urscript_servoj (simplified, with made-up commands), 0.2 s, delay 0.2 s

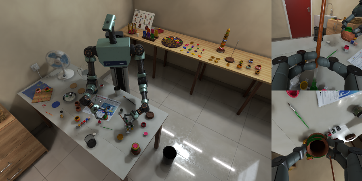R joints 20 3 92 42 -91 -133, 575 -108 139, 26 63 -73, -81 56 19, 37, tips 0 -27 145, 12 28 146, -12 27 146. L joints 19 5 67 81 -64 3, 627 78 115, 46 -85 -24, -88 -47 0, 0, tips 0 10 129, 12 -7 130, -12 -8 130. Torso joints 725. Base. Camera 1446 210 1377, -69 -1 -72, 2 100 -3
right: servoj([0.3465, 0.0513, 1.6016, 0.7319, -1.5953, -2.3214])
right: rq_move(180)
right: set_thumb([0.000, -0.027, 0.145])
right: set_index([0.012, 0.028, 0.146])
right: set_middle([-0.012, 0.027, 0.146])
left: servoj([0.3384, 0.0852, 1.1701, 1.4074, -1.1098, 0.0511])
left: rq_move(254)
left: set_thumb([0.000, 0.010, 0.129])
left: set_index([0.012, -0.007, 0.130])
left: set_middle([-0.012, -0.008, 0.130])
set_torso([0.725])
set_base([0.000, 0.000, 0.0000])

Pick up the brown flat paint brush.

right: servoj([0.4407, 0.0624, 1.5014, 0.5033, -1.6940, -2.1707])
right: rq_move(210)
right: set_thumb([0.000, -0.013, 0.142])
right: set_index([0.012, 0.014, 0.142])
right: set_middle([-0.012, 0.016, 0.144])
left: servoj([0.3378, 0.0850, 1.1716, 1.4060, -1.1099, 0.0524])
left: rq_move(255)
left: set_thumb([0.000, -0.006, 0.117])
left: set_index([0.012, 0.008, 0.120])
left: set_middle([-0.012, 0.004, 0.121])
set_base([0.000, 0.000, 0.0004])
